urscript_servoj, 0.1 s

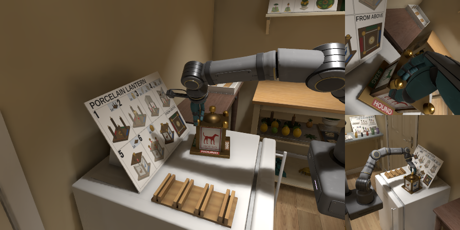R joints -48 53 -55 67 4 78 92, 558 56 132, 0 0 -100, 7 -100 0, 30, tips 12 18 104, 18 61 105, 4 61 105. Torso joints 542. Base. Camera 343 727 459, 39 -83 -40, -91 -41 -3
servoj([-0.8419, 0.9263, -0.9531, 1.1687, 0.0660, 1.3594, 1.6095])
rq_move(161)
set_thumb([0.012, 0.018, 0.104])
set_index([0.018, 0.061, 0.105])
set_middle([0.004, 0.061, 0.105])
set_torso([0.542])
set_base([0.000, 0.000, 0.0000])

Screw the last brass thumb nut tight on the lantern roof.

servoj([-0.8854, 0.8685, -0.9534, 1.2640, 0.0267, 1.2448, 1.5184])
rq_move(177)
set_thumb([0.013, 0.023, 0.103])
set_index([0.018, 0.057, 0.104])
set_middle([0.004, 0.059, 0.105])
